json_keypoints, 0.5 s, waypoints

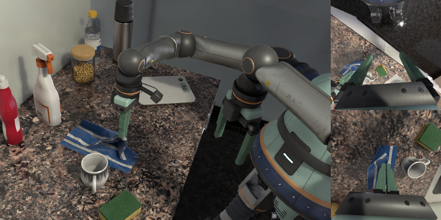R 514 -272 1009, 8 8 -99, 74 66 11, 2. L 347 -27 1148, 0 0 -100, 0 100 0, 80. Camera 777 367 1684, -40 -66 -64, -90 42 13
{"right": {"points": [504.3, -281.6, 1128.1, 505.5, -278.9, 1007.7, 521.7, -264.3, 1010.1]}, "left": {"points": [346.5, -26.8, 1267.7, 346.5, 23.2, 1147.7, 346.5, -76.8, 1147.7]}}

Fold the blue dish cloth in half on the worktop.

{"right": {"points": [468.4, -341.8, 1165.7, 467.8, -340.7, 1045.2, 484.8, -325.4, 1047.4]}, "left": {"points": [346.5, -26.6, 1267.7, 346.5, 23.4, 1147.7, 346.5, -76.6, 1147.7]}}
